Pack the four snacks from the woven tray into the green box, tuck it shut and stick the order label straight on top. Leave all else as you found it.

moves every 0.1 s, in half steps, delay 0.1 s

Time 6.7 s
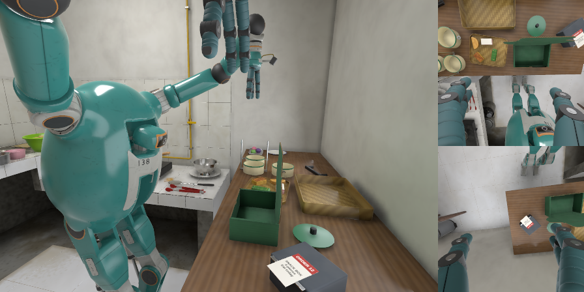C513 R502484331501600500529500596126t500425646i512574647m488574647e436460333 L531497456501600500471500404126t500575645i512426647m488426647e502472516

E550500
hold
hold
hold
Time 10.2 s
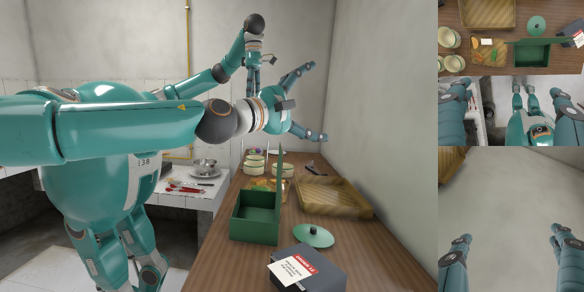C513 R548504362590493544481405524126t500425646i512574647m488574647e425511311 L531496456501600500471500404126t500575645i512426647m488426647e502472516

R477582469482518534500e469510489
R468586479480512536500e471508491
R461588484480506534500e473508491
R459572490481500530500e475504493
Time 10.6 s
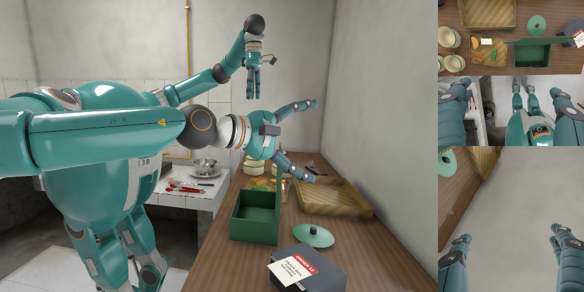C513 R542523356592522534508408538126t500425646i512574647m488574647e418513309 L531496456501600500471500404126t500575645i512426647m488426647e502472516

R458570494483498528500e479506494
R460556498485496525500e482504496
R464548502490494521500e486502497
R472532503492494515500e492500499
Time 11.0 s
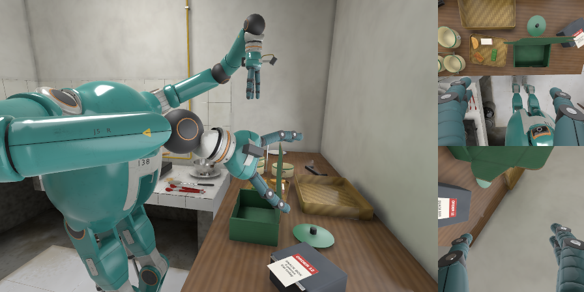C513 R533536355585542533523415548126t500425646i512574647m488574647e414514308 L531496456501600500471500404126t500575645i512426647m488426647e502472516

R480526502495496512500e494502499
R490510501495498506500e498500500
R496506500498498504500
hold
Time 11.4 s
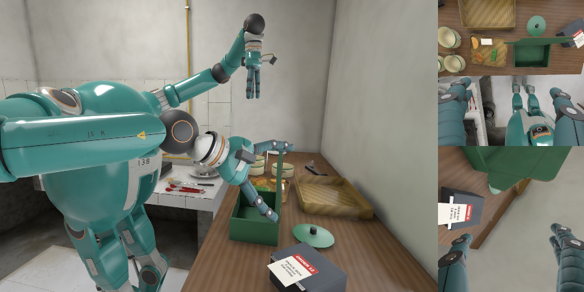C513 R530540356581547534526418551126t500425646i512574647m488574647e413514308 L531497456501600500471500404126t500575645i512426647m488426647e502472516

hold
hold
Rt500505500i500495500m500495500 L502508504500498500500t500495500i500505500m500505500
Rt500512500i500488500m500488500 L505518511500496498500t500491500i500509500m500509500e494496517
Rt500511500i500489500m500489500 L508532521500492496500t500489500i500509500m500509500e489494533
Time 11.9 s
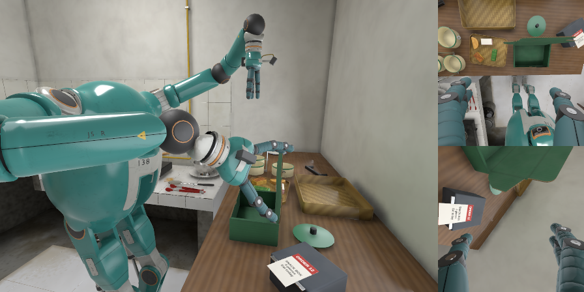C513 R530540356581548534527418551125t500428646i512570647m488570647e413514308 L531498456501600500472500404126t500572646i512429647m488429647e502472518

Rt500510499i500489499m500489499 L511544529500490496500t500493502i500505501m500505501e483492543
Rt500507500i500489500m500489500 L514558536501486494500t500501500i500502500m500502500
Rt500506500i500489500m500489500 L516566540501484494500t500495499i500508499m500508499
Rt500505500i500488500m500488500 L518570542499484494500t500492498i500510499m500510499
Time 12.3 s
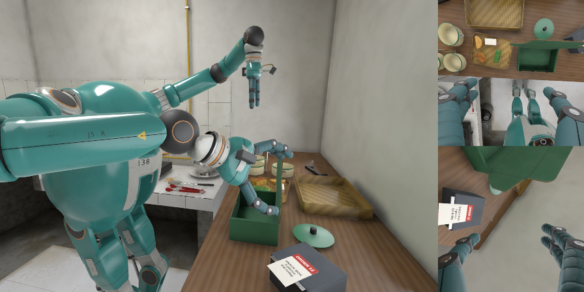C513 R530540356581548534527418551097t500441646i512555647m488555647e413514308 L534508463505600501480502402112t500565647i512437647m488437647e499474528

Rt500506500i500489500m500489500 L518570542499484494500t500491499i500511499m500511499
Rt500507500i500489500m500489500 L516570542501482492500t500492500i500511500m500511500
Rt500508500i500488500m500488500 L516570542501484492500t500494500
R500500500t500509500i500488500m500488500 L518568542501484494500t500494500i500506500m500506500
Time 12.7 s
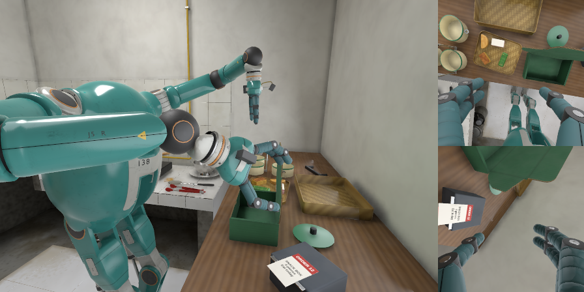C513 R530540356581548534526418551077t500448646i512542647m488542647e413514308 L538523472510599502493503400087t500555645i512450646m488450646e497480537

Rt500509500i500488500m500488500 L518570544501484494500t500493500i500508500m500509500
Rt500509500i500488500m500488500 L518570542501482492500t500492500i500511500m500511500
Rt500509500i500488500m500488500 L516570542501484492500t500491500i500508500m500508500e487518529
Rt500512500i500489500m500489500 L516568542501484494500t500491500i500505500m500505500e487516527
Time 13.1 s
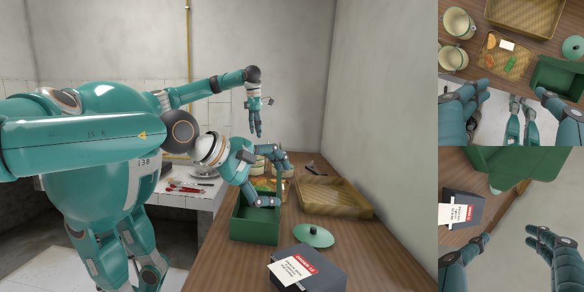C513 R530540356581548534527418551055t500458646i512530647m488530647e413514308 L541536480514599504504503400072t500548645i512458646m488459646e496484543

Rt500512500i500494500m500494500 L518568542501484494500t500492500i500505500m500504500e487518525
Rt500512500i500496500m500496500 L518570542501484492500t500496500
Rt500509500i500499500m500499500 L518566542501482492500t500495500m500503500
Rt500508498i500492498m500492498 L516572542501482494500t500493499i500505499m500506499
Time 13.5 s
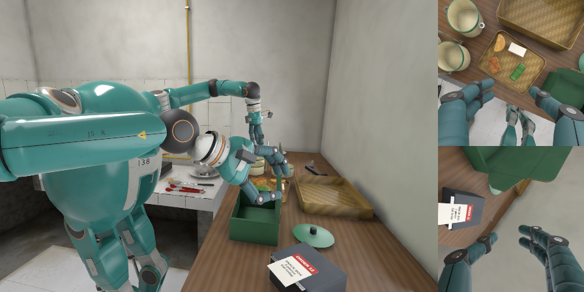C513 R530539356581547534526418551030t500473646i512520647m488520647e413514308 L545553490519598506517503402056t500538645i512465646m488465646e493489549

Rt500504500i500499500m500499500 L518570542501484492500t500497500i500501500m500501500
Rt500506498i500496499m500496499 L518568542501484492500
Rt500502501i500503501m500503501 L516570542501484492500
L518570542499484492500t500501500i500499500
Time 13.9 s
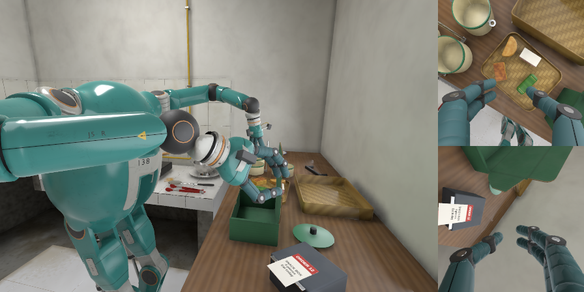C513 R530540356581548534527418551019t500480645i512516646m488516646e413514308 L549568499523597510530502404050t500534645i512467646m488467646e491495552

L518568542499484492500
L516562538501484494500
L513552530501486494500
R500500500 L510536521500492496500
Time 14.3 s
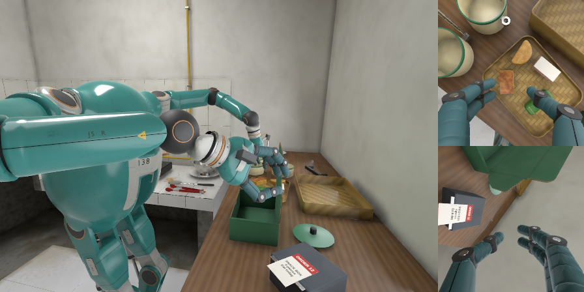C513 R530540356581548534527418551022t500480646i512519647m488519647e413514308 L553580507526596512539501408052t500535645i512466646m488466646e491499553

L505522515500494498500e502502498
L501512506
hold
hold
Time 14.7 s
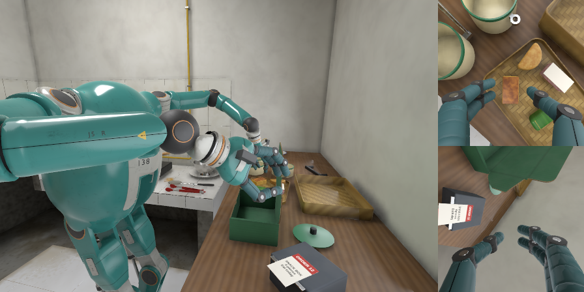C513 R530540356581548534527418551022t500480646i512519647m488519647e413514308 L554586510527595513544500410052t500535645i512466646m488466646e492501553

hold
L498508498
L494520497500498500500
L492538495500496500500
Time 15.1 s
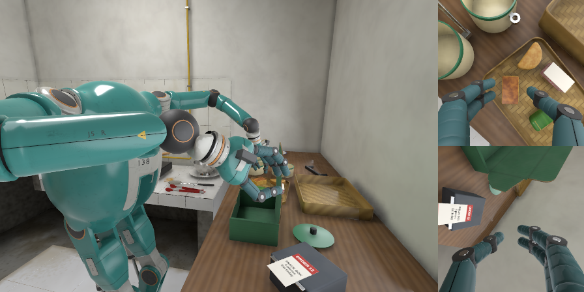C513 R530540356581548534527418551022t500480646i512519647m488519647e413514308 L554588510527595514545500410052t500535645i512466646m488466646e492501553

L491550493502496500500
L492550495
L496546498500498498500
L500532500
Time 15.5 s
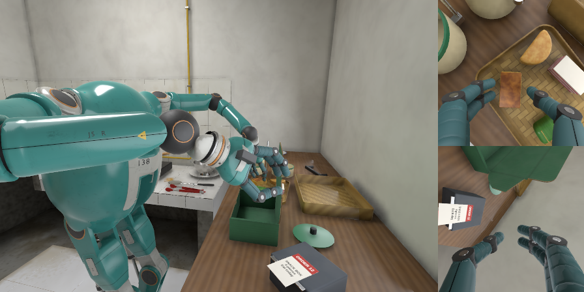C513 R530540356581548534527418551022t500480646i512519647m488519647e413514308 L552598509527595515547500412052t500535645i512466646m488466646e494507551

L498522502
L500508500
hold
L500500500
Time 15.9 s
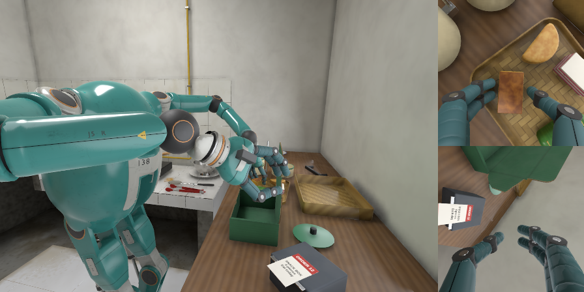C513 R530540356581548534527418551022t500480646i512519647m488519647e413514308 L552601509528595515547500412052t500535645i512466646m488466646e494508550

Lt500495500i500505500m500505500
hold
L500500500t500495500m500505500
Lt500495500i500505500m500505500
Lt500495500i500505500m500505500
Lt500495500i500505500m500505500
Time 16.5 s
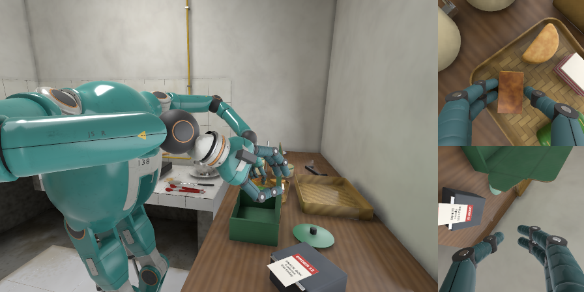C513 R530540356581548534527418551022t500480646i512519647m488519647e413514308 L552601509528595515547500412041t500529645i512471646m488472646e494508550

Lt500499500i500500501m500501500
Lt500497499i500502499m500502499
Lt500496499
Lt500495499i500504499m500504499
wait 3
L500492500
L500480500500502500500
L501466494500504500500
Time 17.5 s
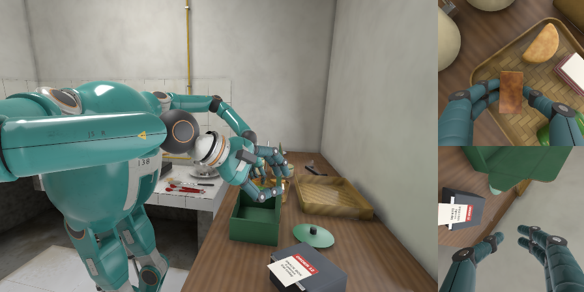C513 R530540356581548534527418551022t500480646i512519647m488519647e413514308 L552601509528595515547500412034t500526645i512475646m488475646e494508550

L497456486500508500500
L495450469500512500500
L489452449500516502500
L486460422500522502500e519484474
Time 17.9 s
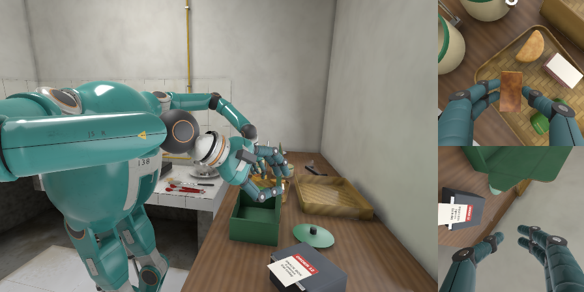C513 R530540356581548534526418551022t500480646i512519647m488519647e413514308 L551591504529595513541500409034t500526645i512475646m488475646e494503551

L482470404500528500500
L481474395500530500500t500497499i500502500m500503500
L479478395500528500500
L479478393500528500500m500504500
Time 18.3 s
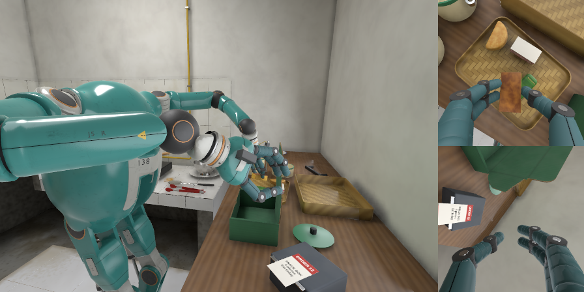C513 R530540356581548534527418551022t500480646i512519647m488519647e413514308 L548584484530595507521500402032t500525645i512477646m488475647e500503542

L479478393500530500500e533498439
L479480393500530502500i500501500e531496435
L479482395500528502500t500497500e527500432
L483484394498528500500m500505499e525504430
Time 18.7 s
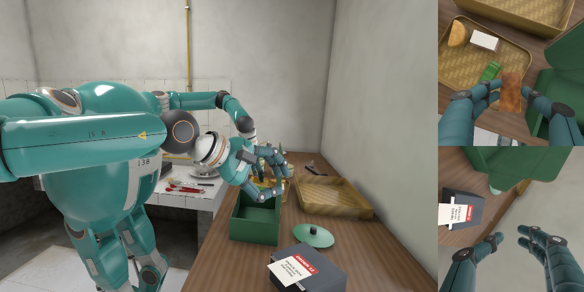C513 R530540356581548534527418551022t500480646i512519647m488519647e413514308 L543580461530595501500501400031t500525645i512478646m488475647e507503528

L485490396498528500500e522506428
L482504402500524500500e520512426
L483510408498518500500t500496499i500502500e514514425
L483528416500512500500
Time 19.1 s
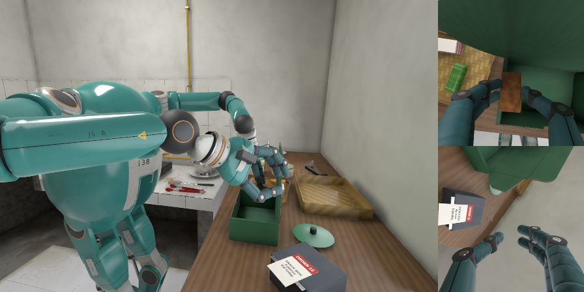C513 R530540356581548534527418551022t500480646i512519647m488519647e413514308 L539579439530595494481500402031t500525646i512478646m488476647e511505512

L484536422500508500500
L483546430
L485550436
L488552446498500498500
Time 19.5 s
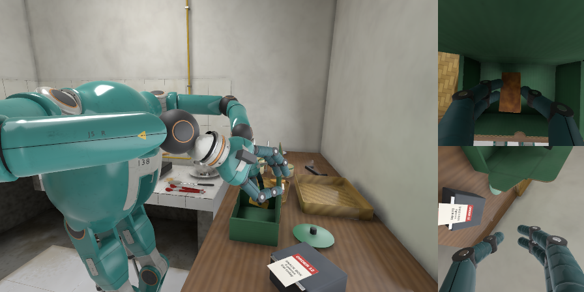C513 R530540356581548534527418551022t500480646i512519647m488519647e413514308 L536587422529595493477500403030t500524646i512479646m488476647e511512496

L490550461
L494544477
L497538490
L500528498
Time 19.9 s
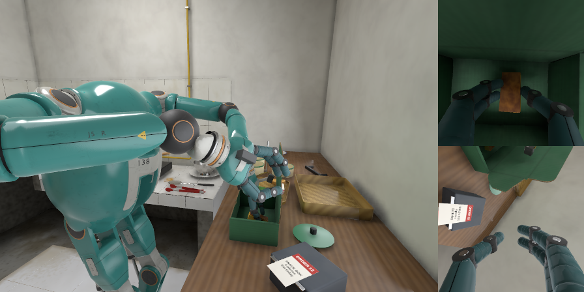C513 R530540356581548534527418551022t500480646i512519647m488519647e413514308 L534597415530595493477500403030t500524646i512479646m488476647e510517490

L500518500
Lt500499500m500501500
L500514504t500499500i500499501m500499500
L500512504t500501500i500497501m500498500
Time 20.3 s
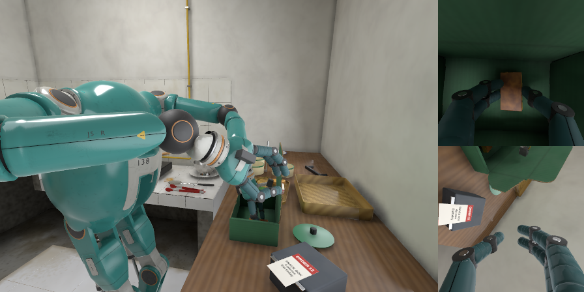C513 R530540356581548534527418551022t500480646i512519647m488519647e413514308 L534599414531595493477500403032t500527646i512480645m488475647e510519489

Lt500501499i500496501m500497500
Lt500503499i500494501m500496500
Lt500506500i500487502m500494500
Lt500506500i500485502
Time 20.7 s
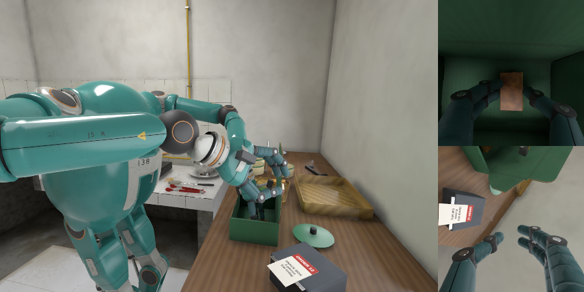C513 R530540356581548534527418551022t500480646i512519647m488519647e413514308 L534600414531595493476500403037t500529645i512478645m488472647e510520489

Lt500503500i500485502
Li500490501
Li500499500
Li500504500
